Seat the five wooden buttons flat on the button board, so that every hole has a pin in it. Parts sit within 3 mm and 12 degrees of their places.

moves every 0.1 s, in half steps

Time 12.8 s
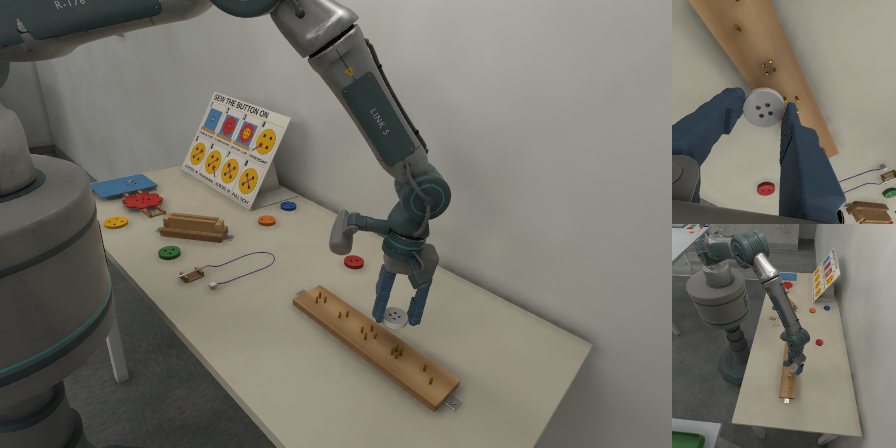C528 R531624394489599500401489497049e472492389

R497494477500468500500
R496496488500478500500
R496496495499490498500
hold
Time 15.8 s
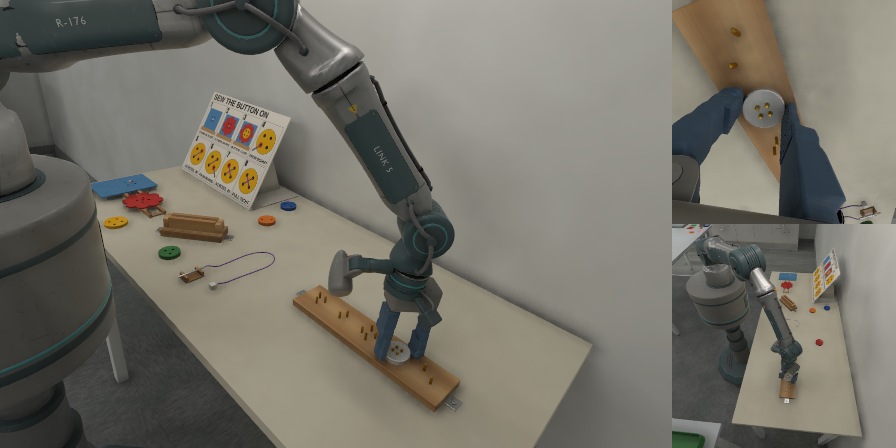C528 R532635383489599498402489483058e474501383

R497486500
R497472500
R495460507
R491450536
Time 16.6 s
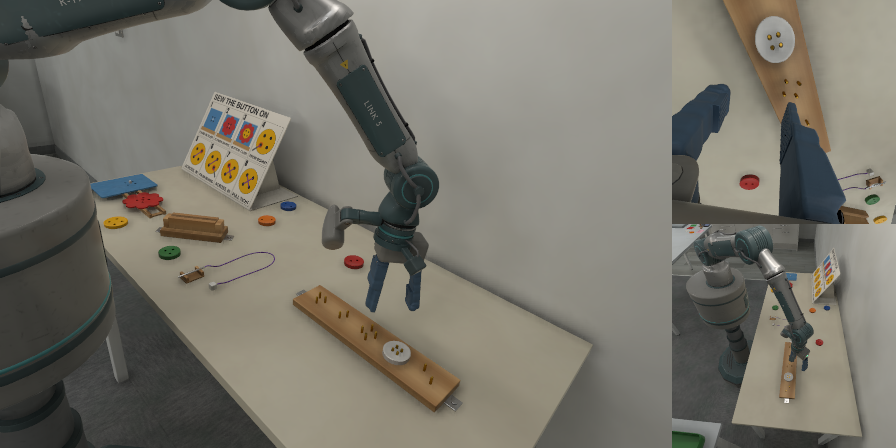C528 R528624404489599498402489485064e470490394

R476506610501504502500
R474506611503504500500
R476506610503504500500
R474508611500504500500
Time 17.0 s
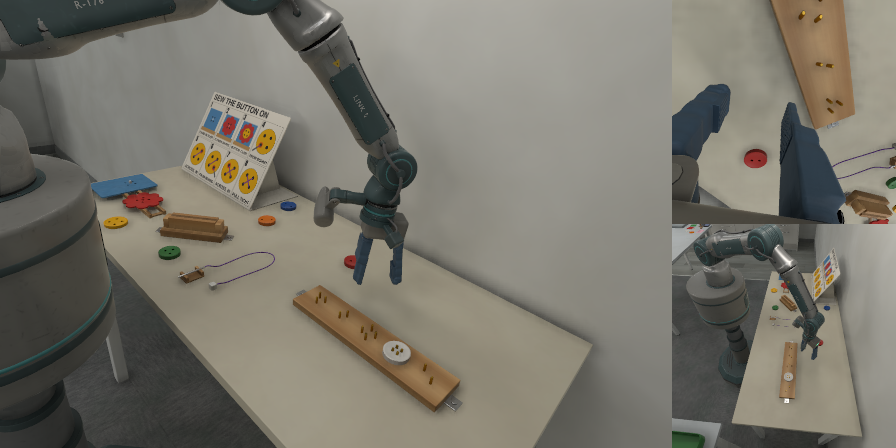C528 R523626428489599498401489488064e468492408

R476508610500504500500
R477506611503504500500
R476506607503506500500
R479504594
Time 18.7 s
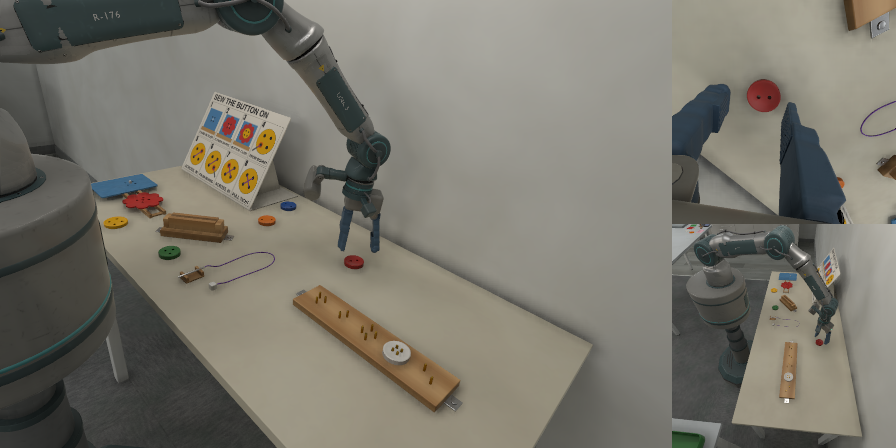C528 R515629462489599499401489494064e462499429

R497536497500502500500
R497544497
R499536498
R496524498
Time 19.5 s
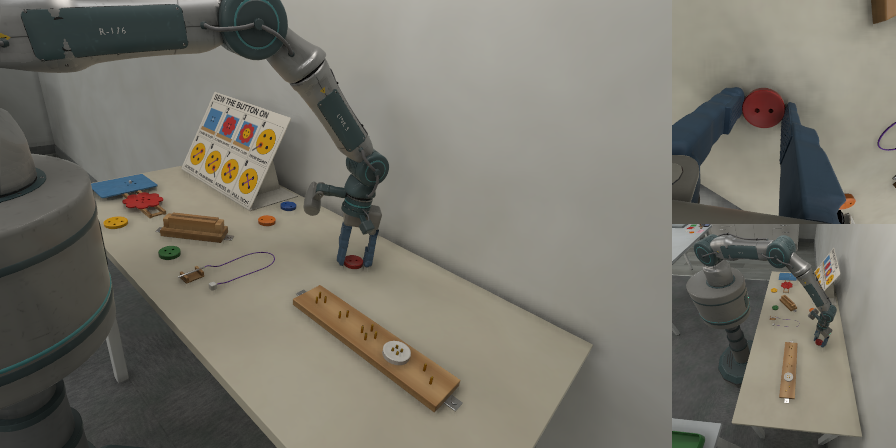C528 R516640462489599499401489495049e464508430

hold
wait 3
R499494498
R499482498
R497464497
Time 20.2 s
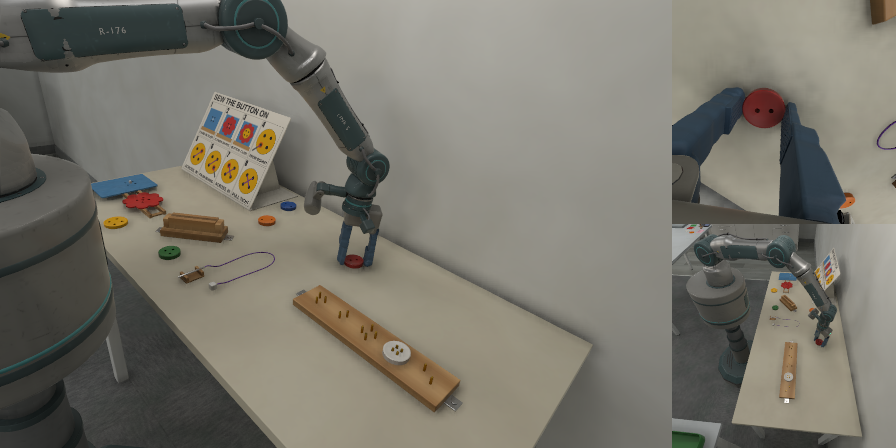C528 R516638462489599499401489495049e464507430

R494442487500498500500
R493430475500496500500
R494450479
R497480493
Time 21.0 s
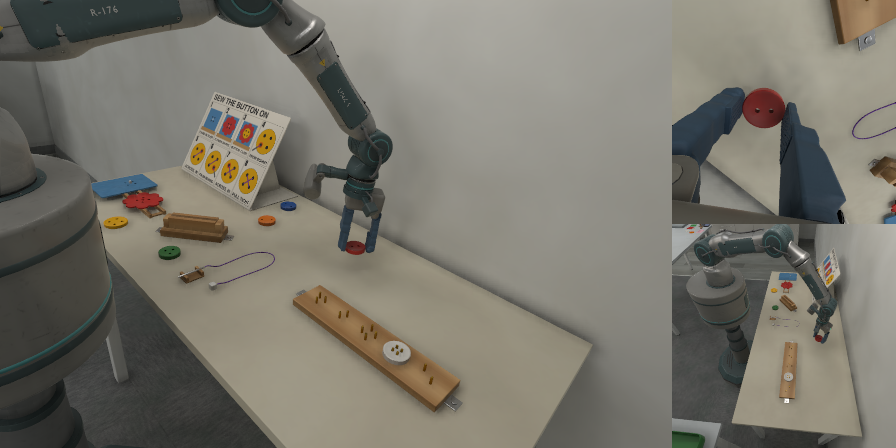C528 R515627458489599499401489494049e462496427

R490494459
R485492430
R481492407
R481490397
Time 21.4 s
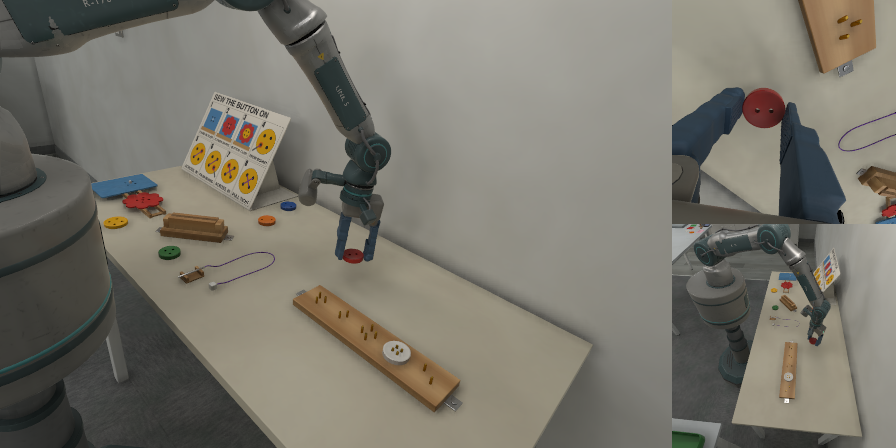C528 R513626445489599499401489494049e463490420

R478492394
R478492397
R480492403
R484492420
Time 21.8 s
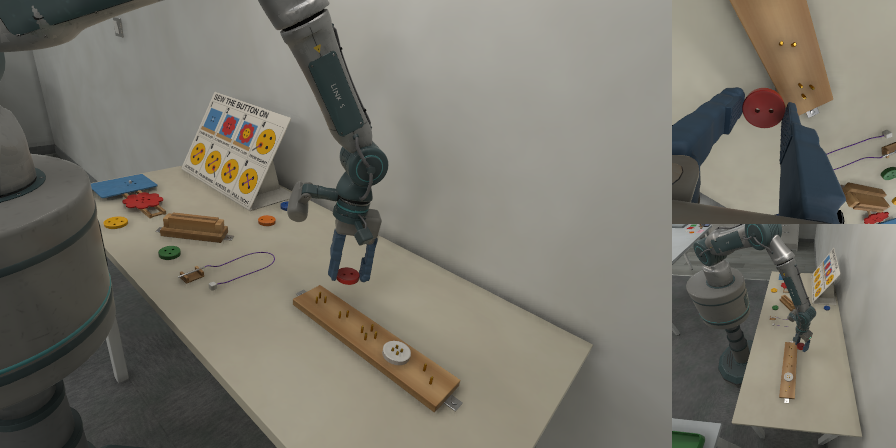C528 R510625423489599500401489493049e465483408

R487494439
R490496459
R494496474
R497496487
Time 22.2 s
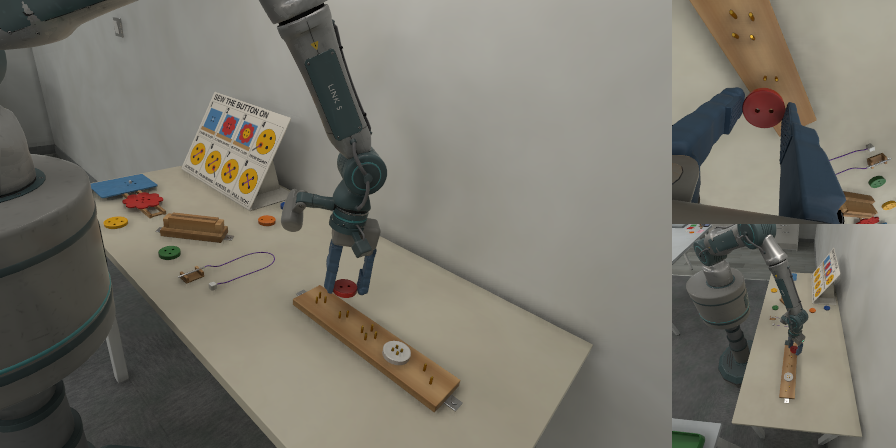C528 R508625413489599499401489494049e465480402

R496496495
R496496498
hold
hold
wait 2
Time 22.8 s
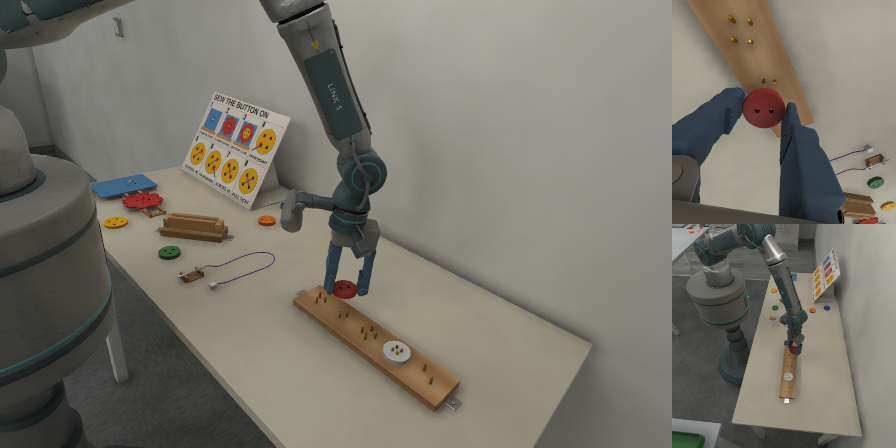C528 R508624413489599499401489494049e465480402

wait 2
R498502491
R499508483
R500512474
R500514474
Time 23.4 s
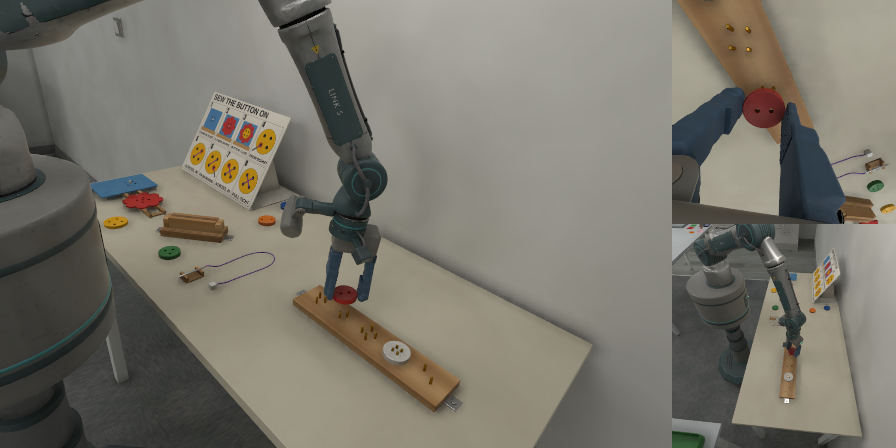C528 R508626410488599499401488494049e466482400

R498516478
R497516484
R498514491
R499512498
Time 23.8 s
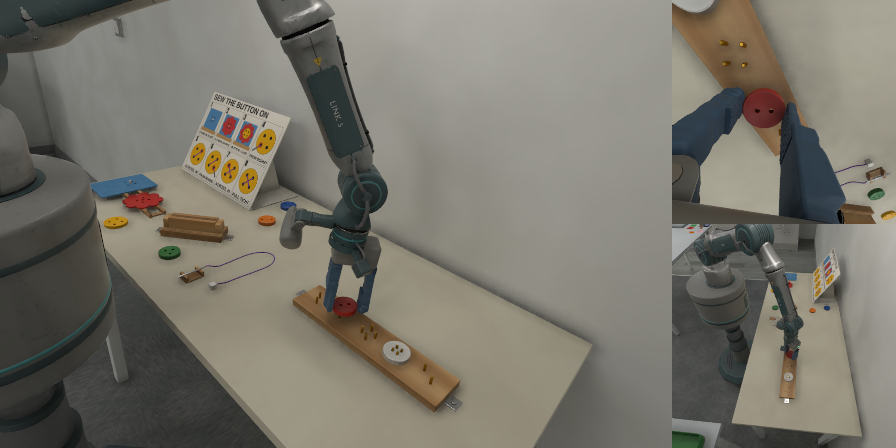C528 R508630406488599499401488494049e468484398

R498512501
R497512500
R497512500
R497512500
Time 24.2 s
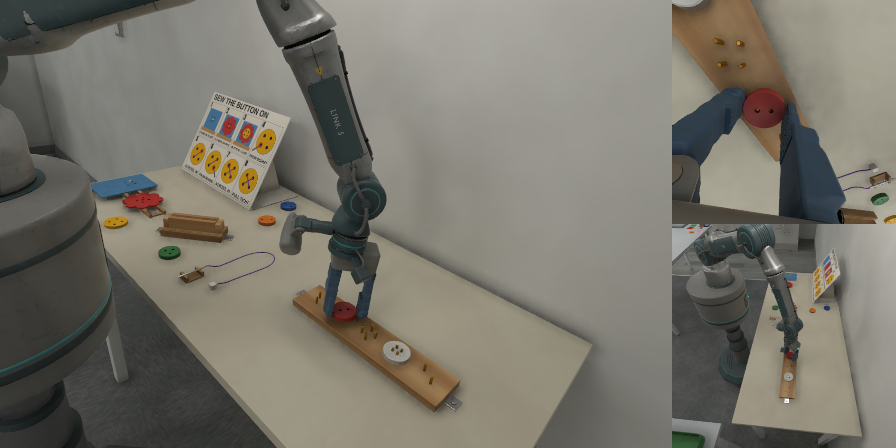C528 R509633406488599499401488494049e469487398

R497510500
R497508500
hold
hold
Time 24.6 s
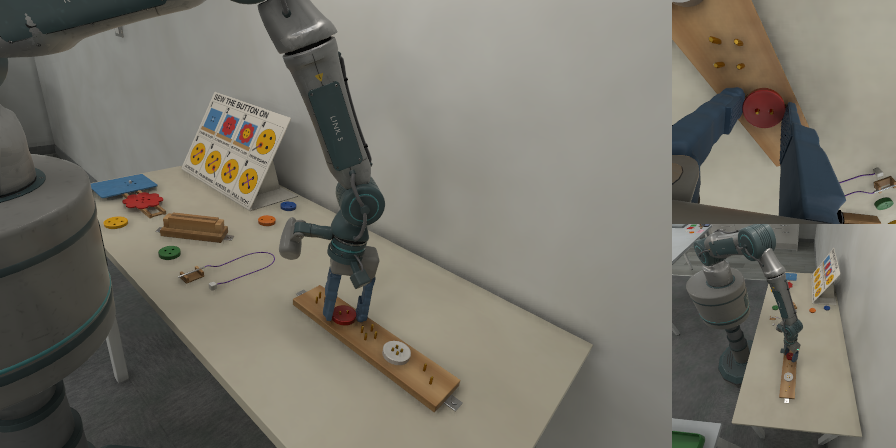C528 R508635406489599499401489494049e469489398

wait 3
R497500500
hold
hold
R496498498500500500515
R494498499500500500508
R494494499
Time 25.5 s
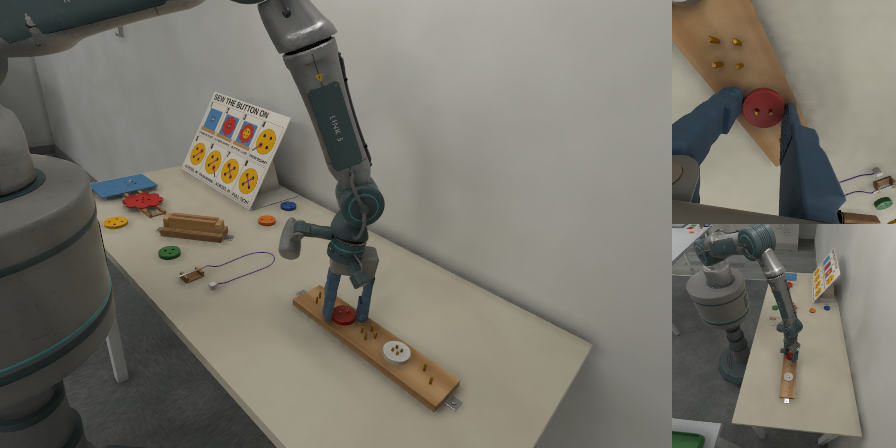C528 R508636406489599499401489494060e469489398

R496488498
R497472500
R491456502500500500506
R467442514
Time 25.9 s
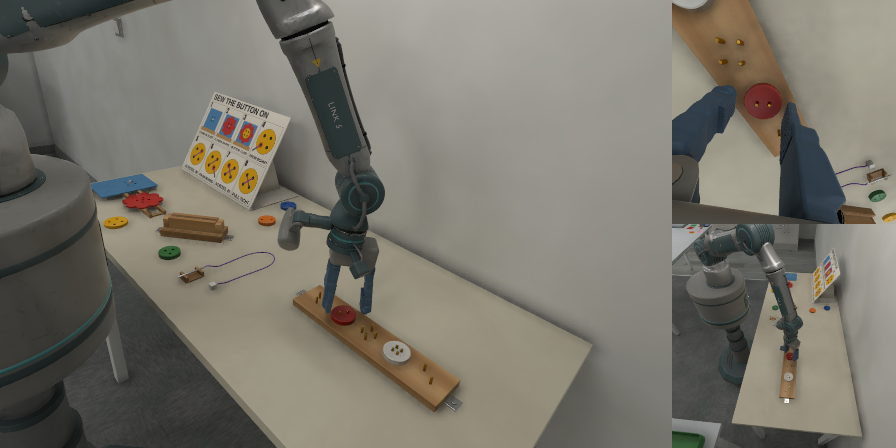C528 R507629407489599499401489494063e468484398

R436440529497500500500
R413456542494500499500
R400478548494500502500
R394494550494500502500
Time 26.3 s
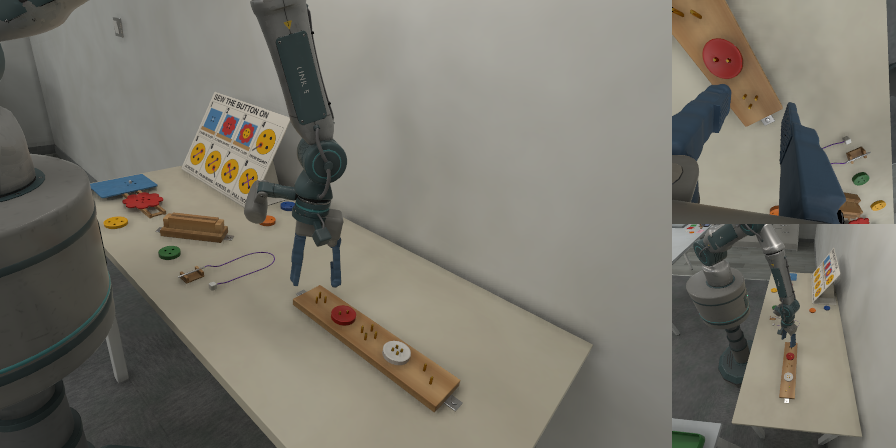C528 R488622416489599495401489494063e459472406

R394498550496500501500
R394498550496500501500
R394496550496500501500
R393498548496500501500
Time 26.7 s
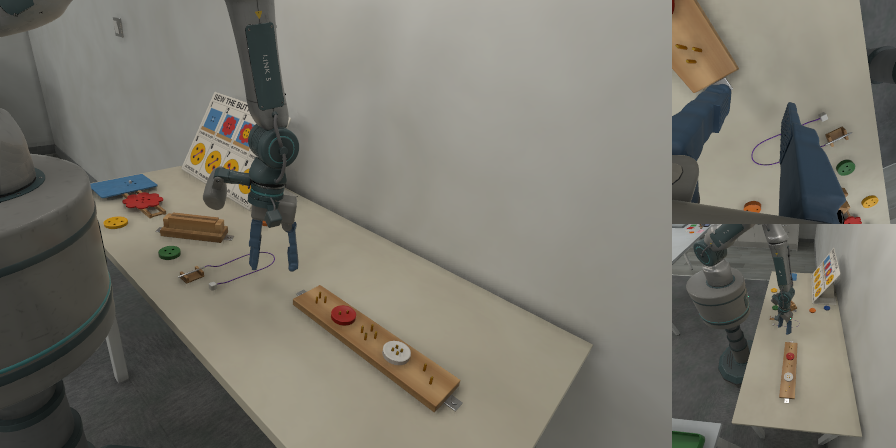C528 R466622426490599491401489494063e451467418

R393498548496500501500
R393498548494500502500
R394498550494502502500
R394498550496502501500
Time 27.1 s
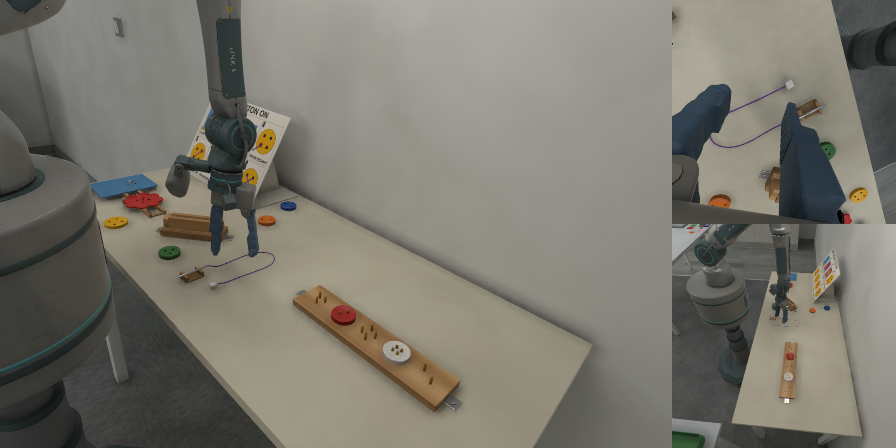C528 R444622436490599487401489496063e441465433

R394498550496500501500
R394498550496500501500
R392498551496500501500
R392498551496500501500
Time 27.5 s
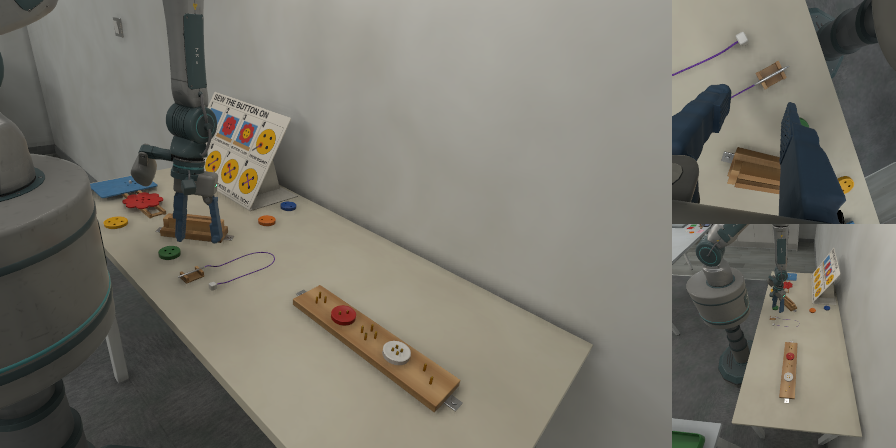C528 R421622447491598483401490496063e425464448

R395500549497500503500
R412512540497502503500
R433524531496502501500
R463530517496500501500
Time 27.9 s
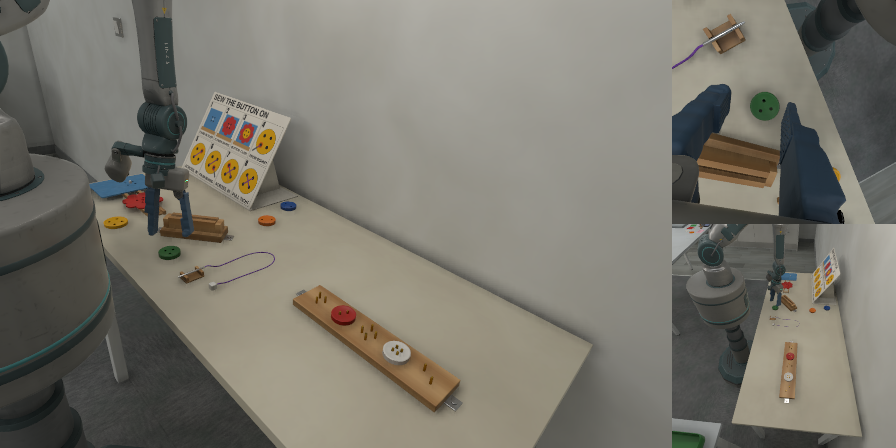C528 R404625454491597479401490497063e409467460

R487526506497500503500
R499516498
R502508499
R502502499500500500500
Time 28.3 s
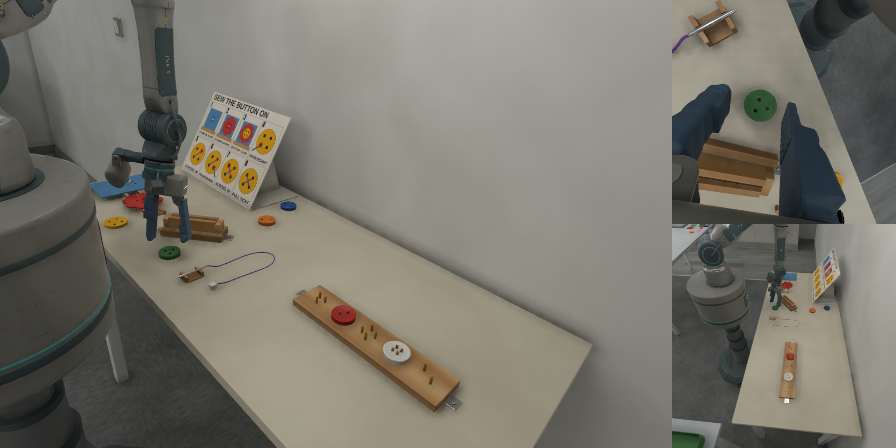C528 R403629455490597477401489497063e408472463

hold
hold
R499498498
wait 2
R500498497
R502498496
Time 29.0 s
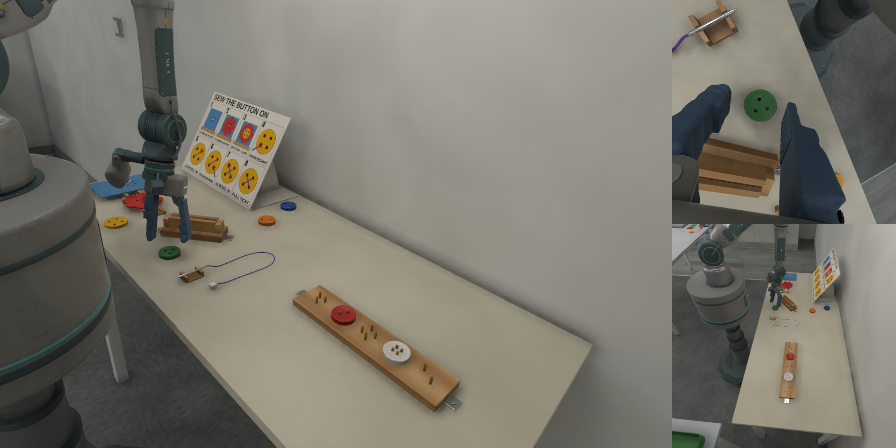C528 R403629455490597477401489497063e408472463

hold
hold
hold
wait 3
R502516496
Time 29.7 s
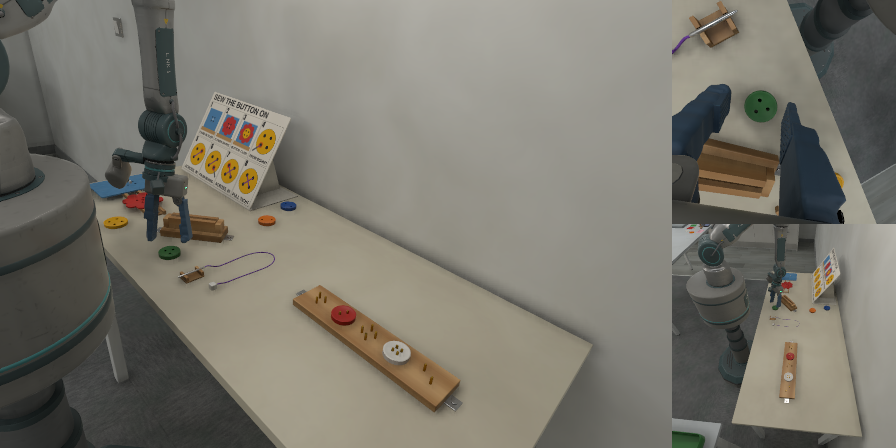C528 R404629454490597477401489497063e408472463

R503536495
R502542496
R499536496
R497522497
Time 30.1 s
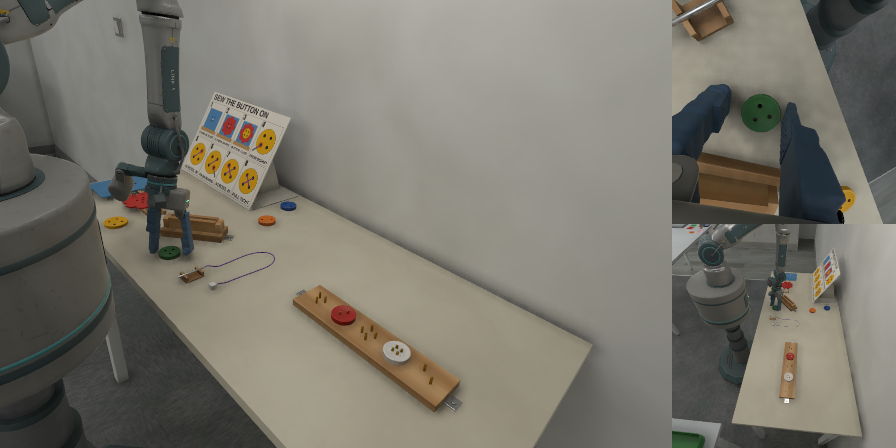C528 R404638454490597477401489497063e410480467

R499510498500500500478
R502500499
hold
hold
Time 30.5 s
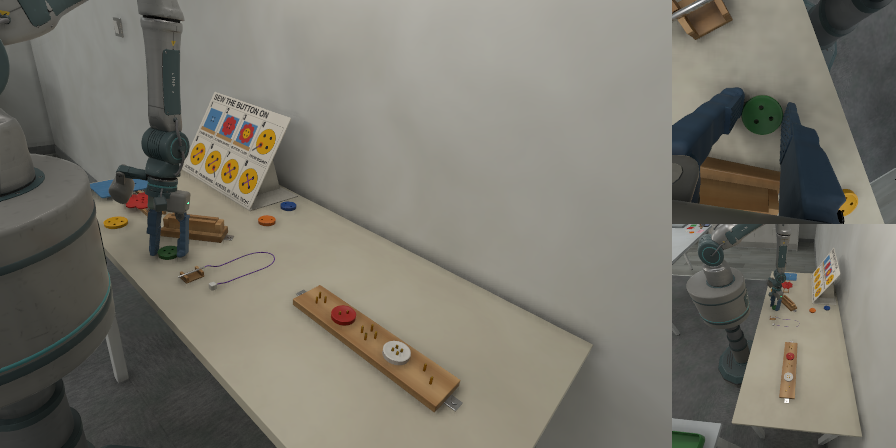C528 R404638454490597477401489497049e411481468

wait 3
R500498497500500500490
R500496497
R500484497
R502466499
R512442493500490500500
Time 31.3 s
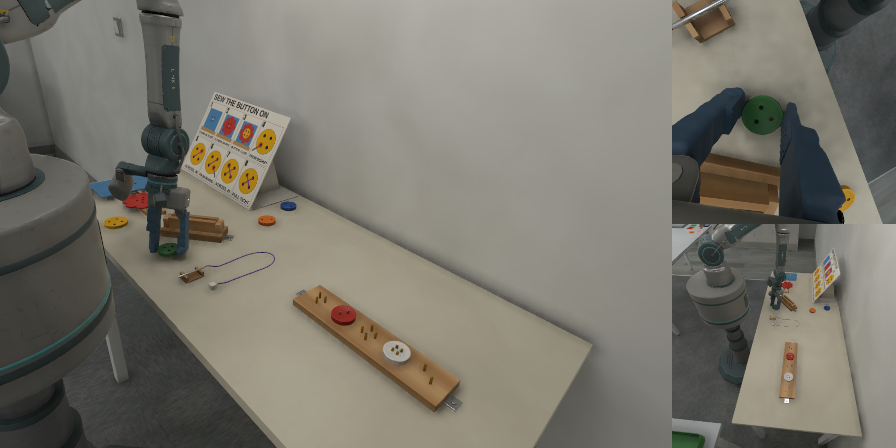C528 R404635454490597477401489497049e410478466

R522432490500480500500
R520452489500484500500
hold
R500498497
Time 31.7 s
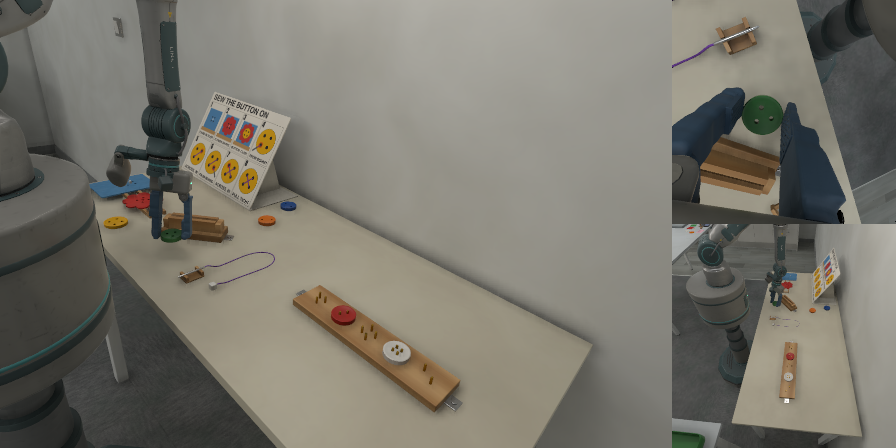C528 R408626452492597477401489488048e410469461

hold
hold
hold
R509486495500496500500
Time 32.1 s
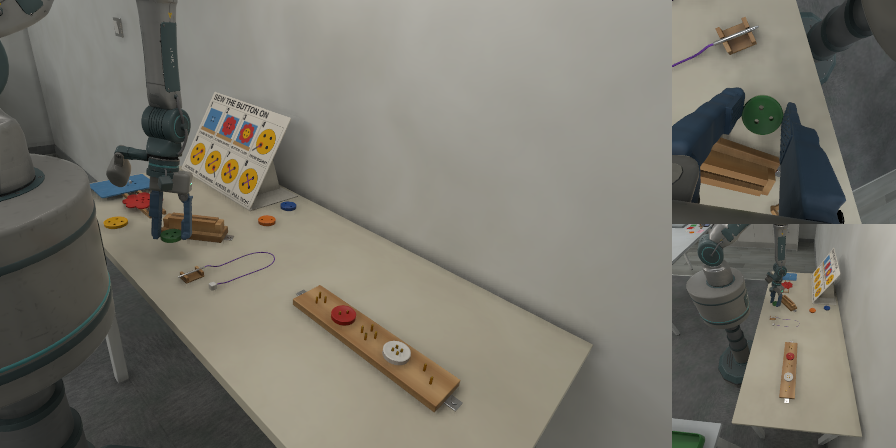C528 R408626452492597476401489487048e410469461

R522476490500490500500
R552476476500484500500
R581482463500482500500
R598490456500482500500
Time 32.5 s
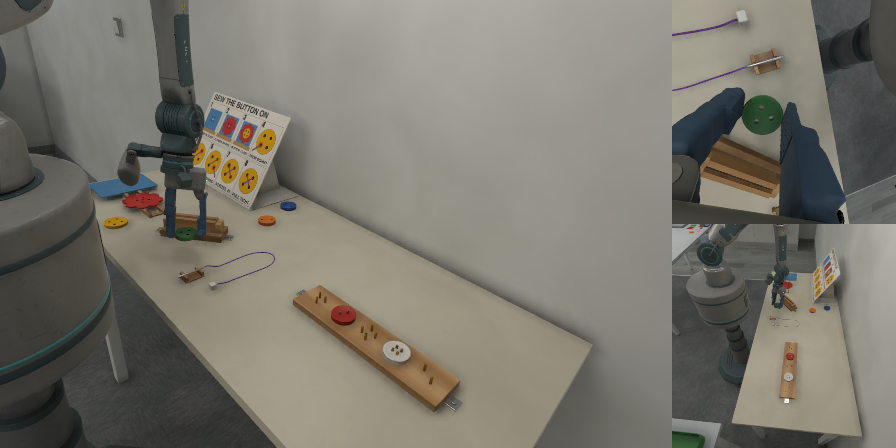C528 R421622447494597476404488476048e417465454

R604494454499482498500
R606496456497482497500
R604498457497482497500
R603498455499482498500
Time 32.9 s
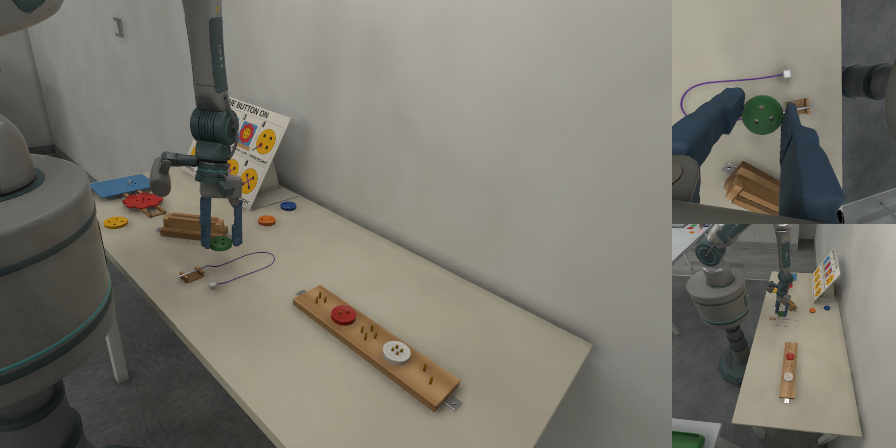C528 R443622438497597475408488464048e432465444

R603498455500482497500
R603498455499482496500
R604498457497480497500
R604496457499480498500
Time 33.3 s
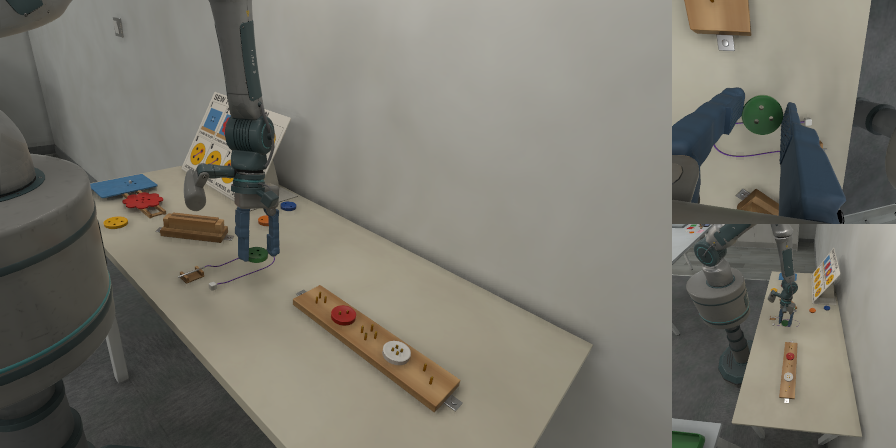C528 R465622429501597475414488451048e443467432

R601496457499482498500
R600498458500482497500
R595498462499482496500
R579498467499482496500
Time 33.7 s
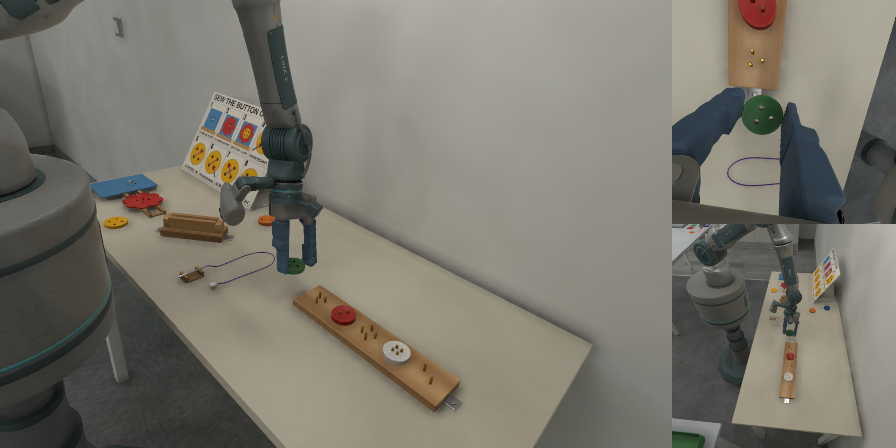C528 R486622421504597476421489440048e452470422

R560500475499482498500
R539504484499480498500
R522506492499482498500
R509504495500488497500
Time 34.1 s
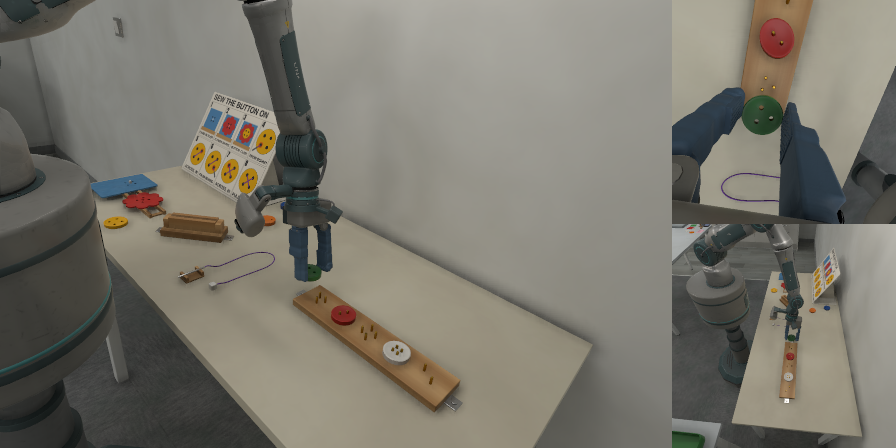C528 R494623418508597476429488430048e455473418

R502502499
hold
hold
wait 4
R496496501
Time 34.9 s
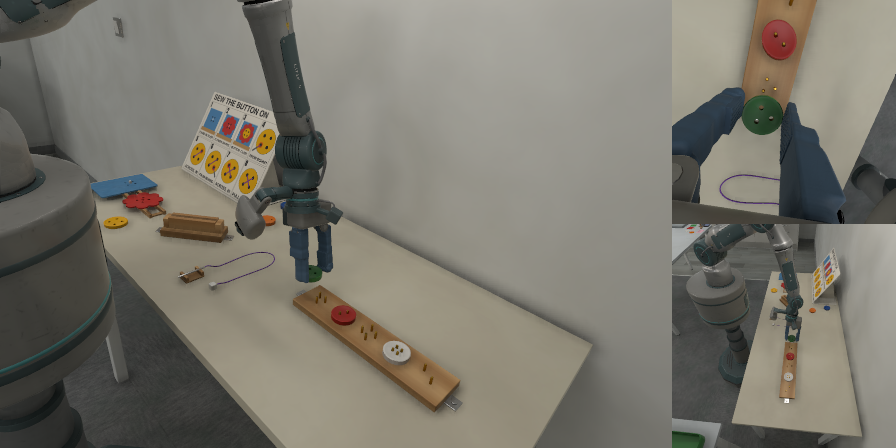C528 R494623418509597477430489430048e456473418

hold
hold
hold
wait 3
R505504491
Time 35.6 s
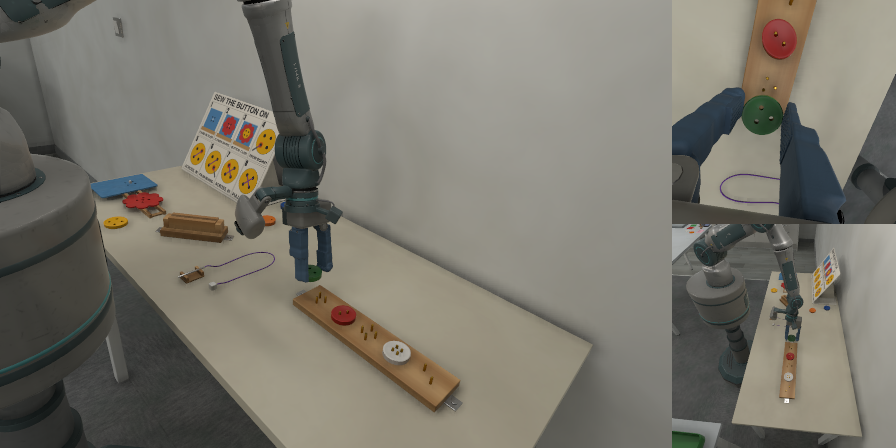C528 R494623418509597477430489430048e455473418

R515510480500498500500
R523514474
R524514473
R519516479
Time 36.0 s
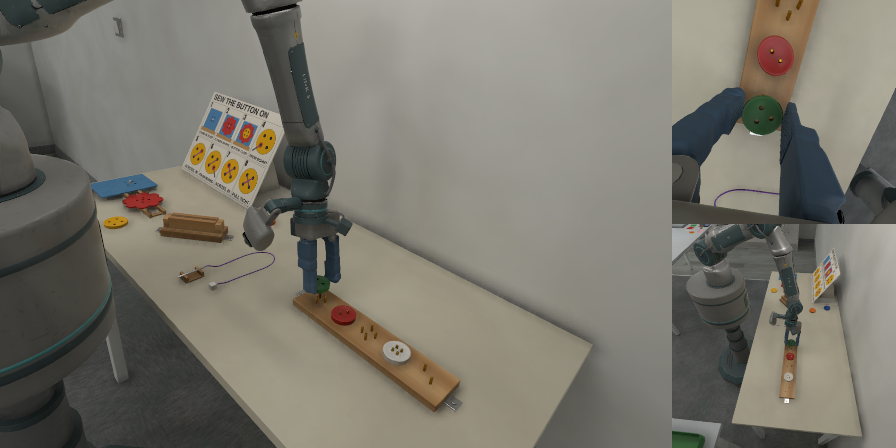C528 R499627413508597477430489429048e459476415

R511516486
R504514492
R500512497
R497512500
